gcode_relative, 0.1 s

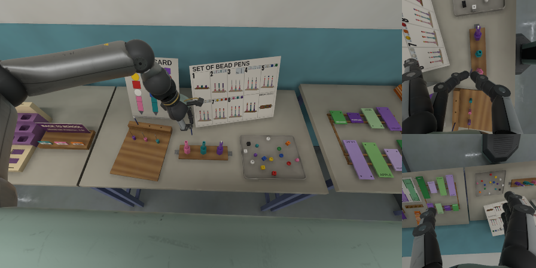R 392 -501 536, 0 0 -100, 0 100 0, 126, tips 0 -75 145, 23 74 147, 0 74 147, -23 74 147. L 509 56 206, 6 -34 -94, -99 13 -11, 1, tips 0 11 145, 23 -95 136, 0 -7 147, -23 -91 138. Base. Head 2 59. Camera 123 1 763, 52 2 -86, 4 -100 0

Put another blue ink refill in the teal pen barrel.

T1 G91 G1 X0.0 Y-0.4 Z-0.2
T2 G91 G1 X-8.2 Y-14.6 Z2.5 A0.2 B-0.4 C-2.0 S0.2
